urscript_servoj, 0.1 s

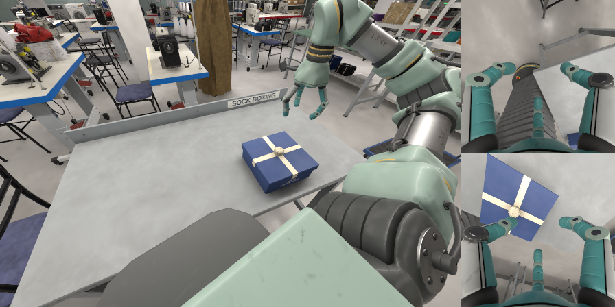R joints 132 81 -105 106 -137 150 -111, 348 -481 229, 0 1 -100, -23 -97 -1, 77, tips 0 -47 146, 40 23 146, -40 23 146. L joints 120 75 -99 99 -132 139 -29, 402 475 209, 0 0 -100, 100 -2 0, 82, tips 0 49 146, 42 -25 146, -43 -25 146. Torso joints 271. Base. Head -33 47. Camera 91 -44 506, 57 -37 -73, -54 -84 0
servoj([2.3119, 1.4131, -1.8329, 1.8556, -2.3895, 2.6172, -1.9331]) # right
rq_move(116) # right
set_thumb([0.000, -0.047, 0.146]) # right
set_index([0.040, 0.023, 0.146]) # right
set_middle([-0.040, 0.023, 0.146]) # right
servoj([2.0938, 1.3061, -1.7285, 1.7308, -2.3068, 2.4237, -0.4980]) # left
rq_move(107) # left
set_thumb([0.000, 0.049, 0.146]) # left
set_index([0.042, -0.025, 0.146]) # left
set_middle([-0.043, -0.025, 0.146]) # left
set_torso([0.271])
set_base([0.000, 0.000, 0.0000])
set_head([-0.5755, 0.8204])

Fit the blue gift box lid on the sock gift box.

servoj([2.3407, 1.4045, -1.8586, 1.8176, -2.4311, 2.6506, -1.9978]) # right
rq_move(115) # right
set_index([0.041, 0.024, 0.146]) # right
rq_move(106) # left
set_thumb([0.000, 0.050, 0.146]) # left
set_base([0.000, 0.000, -0.0003])
